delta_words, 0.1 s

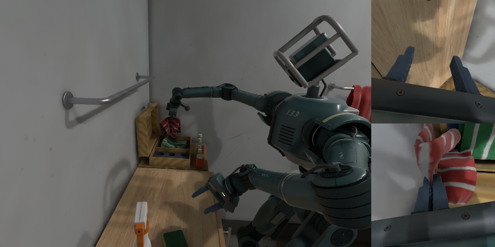R -81 390 1350, -19 86 48, -8 47 -88, 3. L 72 485 630, -66 69 29, -63 -72 28, 58. Base. Camera 585, 1 30 95, 100 -3 0

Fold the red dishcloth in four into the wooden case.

R left 5 up 6 away 6 tipnear 4 close 3 L right 0 B500500500
